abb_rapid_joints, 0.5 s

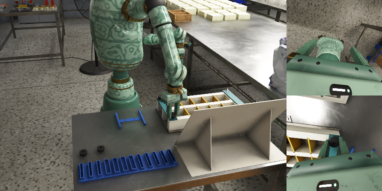R joints -1 111 -74 84 -27 33 -6, 122 -694 889, 0 0 -100, -94 -35 0, 31. L joints 28 -6 -38 87 63 -139 94, 411 13 836, 0 0 -100, 0 -100 0, 110. Torso joints 377. Base. Camera -263 -1676 1545, 22 86 -47, 97 -24 1
T_ROB_R: MoveAbsJ [-1.2,110.5,-73.9,84.0,-26.9,32.6,-6.4], vmax, fine, tool0;
T_ROB_R: g_MoveTo 30.6;
T_ROB_L: MoveAbsJ [28.0,-5.7,-38.1,87.1,63.3,-138.9,93.8], vmax, fine, tool0;
T_ROB_L: g_MoveTo 110.0;
Set_torso [376.9];
Set_base [0.0,0.0,0.0];

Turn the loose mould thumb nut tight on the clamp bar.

T_ROB_R: MoveAbsJ [-17.0,112.4,-66.3,83.6,-8.4,31.7,43.3], vmax, fine, tool0;
T_ROB_R: g_MoveTo 20.9;
T_ROB_L: MoveAbsJ [28.1,-5.7,-38.1,87.0,63.3,-138.9,93.9], vmax, fine, tool0;
